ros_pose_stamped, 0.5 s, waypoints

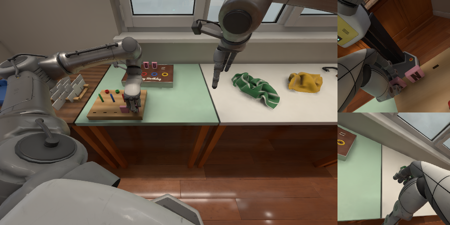R 560 54 246, 0 0 -100, 100 0 0, 104, tips 9 -10 133, 25 112 135, 7 113 135, -11 113 131. L 427 363 69, -1 0 -100, 90 43 0, 7, tips 17 -38 133, 26 -62 135, 6 -62 135, -11 -44 68. Base. Camera 127 37 486, 60 29 -74, 43 -90 0
right_pose: {position: {x: 0.5600, y: 0.0541, z: 0.2464}, orientation: {x: -0.707, y: -0.707, z: 0.002, w: 0.000}}
right_gripper: {position: 0.1037}
right_thumb: {thumb_x: 0.0088, thumb_y: -0.0100, thumb_z: 0.1331}
right_index: {index_x: 0.0249, index_y: 0.1122, index_z: 0.1349}
right_middle: {middle_x: 0.0065, middle_y: 0.1127, middle_z: 0.1353}
right_ring: {ring_x: -0.0114, ring_y: 0.1131, ring_z: 0.1313}
left_pose: {position: {x: 0.4273, y: 0.3627, z: 0.0686}, orientation: {x: -0.533, y: -0.846, z: 0.001, w: 0.003}}
left_gripper: {position: 0.0072}
left_thumb: {thumb_x: 0.0166, thumb_y: -0.0382, thumb_z: 0.1335}
left_index: {index_x: 0.0256, index_y: -0.0616, index_z: 0.1352}
left_middle: {middle_x: 0.0063, middle_y: -0.0616, middle_z: 0.1349}
left_ring: {ring_x: -0.0106, ring_y: -0.0436, ring_z: 0.0683}
base: {forward: 0.0000, left: 0.0000, turn_left: 0.000}

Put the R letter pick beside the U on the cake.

right_pose: {position: {x: 0.5597, y: 0.0535, z: 0.2467}, orientation: {x: -0.707, y: -0.707, z: 0.002, w: 0.000}}
left_pose: {position: {x: 0.4705, y: 0.3689, z: 0.1016}, orientation: {x: -0.497, y: -0.868, z: 0.000, w: -0.001}}
left_gripper: {position: 0.0000}
left_thumb: {thumb_x: 0.0179, thumb_y: -0.0530, thumb_z: 0.1280}
left_index: {index_x: 0.0239, index_y: -0.0527, index_z: 0.1325}
left_middle: {middle_x: 0.0058, middle_y: -0.0542, middle_z: 0.1322}
left_ring: {ring_x: -0.0106, ring_y: -0.0447, ring_z: 0.0624}
base: {forward: 0.0002, left: 0.0001, turn_left: 0.000}
